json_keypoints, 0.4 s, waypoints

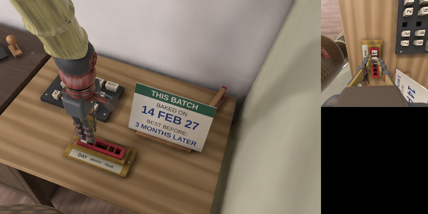R 412 -105 89, -2 0 -100, 93 -37 -1, 19. Camera -30 -222 785, 60 -10 -79, -5 -100 8
{"arm": {"points": [414.1, -105.0, 209.4, 394.1, -97.5, 89.7, 430.5, -112.1, 89.1]}}

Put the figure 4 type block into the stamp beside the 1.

{"arm": {"points": [414.7, -103.6, 207.9, 403.4, -99.6, 88.1, 422.3, -107.2, 87.8]}}
